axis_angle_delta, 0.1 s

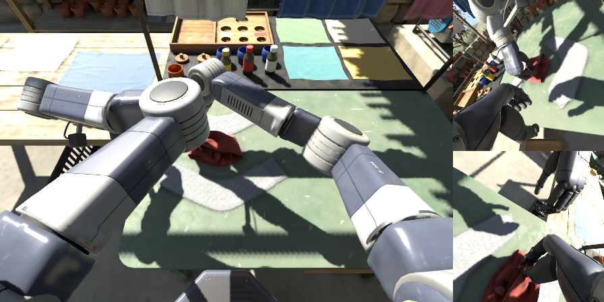R 522 90 855, -6 -30 -95, 18 94 -30, 0, tips 14 38 124, 22 51 126, 4 54 124, -13 47 121, -27 49 109. L 486 254 892, 0 0 -100, -50 87 0, 42, tips 15 -18 124, 21 -75 125, 4 -75 125, -12 -76 122, -28 -78 109. Base. Head 0 55. Camera 107 1 1401, 57 0 -82, 0 -100 0

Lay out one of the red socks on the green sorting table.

right position: -0.5 0.8 -0.4; rotation: -0.90 0.03 0.44 2.3; thumb: 0.6 3.5 -1.8; index: -0.4 -2.2 -1.1; middle: 0.1 -0.9 -0.4; ring: 0.0 0.0 0.0; little: 0.0 0.0 0.0
left position: 0.0 0.0 0.0; gripper: 4.2; thumb: 0.0 0.0 0.0; index: 0.0 0.0 0.0; middle: 0.0 0.0 0.0; ring: 0.0 0.0 0.0; little: 0.0 0.0 0.0
base: 0.0 0.0 0.0
